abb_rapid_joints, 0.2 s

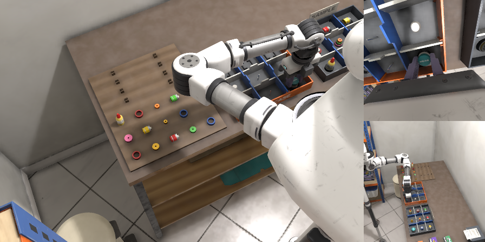R joints -12 81 99 124 -78 -88 -98, 486 -304 27, -1 0 -100, -25 -97 0, 29. Torso joints 654. Base. Camera 122 418 1085, 41 -29 -87, -65 -76 -5
MoveAbsJ [-12.2,80.7,98.8,123.9,-77.7,-87.8,-98.3], vmax, fine, tool0;
g_MoveTo 29.3;
Set_torso [654.3];
Set_base [0.0,0.0,0.0];

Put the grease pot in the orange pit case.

g_MoveTo 40.3;
Set_base [-0.1,0.0,0.0];
